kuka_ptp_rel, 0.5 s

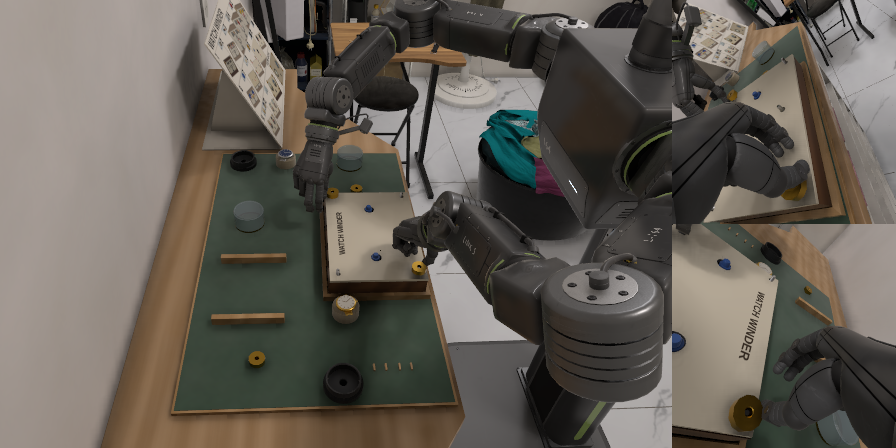R joints 88 46 -102 98 102 -42 -26, 520 -111 887, 0 0 -100, 34 94 0, 30, tips 15 19 104, 21 60 105, 5 62 105, -9 34 56, -18 33 50. L joints 100 48 -120 135 60 -35 29, 354 55 889, 0 0 -100, -34 94 0, 20, tips 23 -30 102, 20 -62 105, 5 -62 105, -8 -34 55, -18 -32 50. Torso joints 689. Base. Camera 552 685 1539, -6 -74 -67, -100 6 3

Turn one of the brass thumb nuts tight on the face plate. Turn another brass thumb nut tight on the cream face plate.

R: PTP_REL {A1 -0.14, A2 7.00, A3 -0.06, A4 6.92, A5 -1.60, A6 0.01, A7 0.10}
R: GRIP(28.4)
R: SET_thumb({thumb_x -2.0, thumb_y -4.3, thumb_z 1.1})
L: PTP_REL {A1 -0.08, A2 0.16, A3 0.23, A4 0.33, A5 -0.26, A6 -0.34, A7 0.22}
L: GRIP(37.4)
L: SET_thumb({thumb_x -1.7, thumb_y 1.8, thumb_z -0.4})
SET_base({forward 0.5, left 0.6, turn_left 0.07})
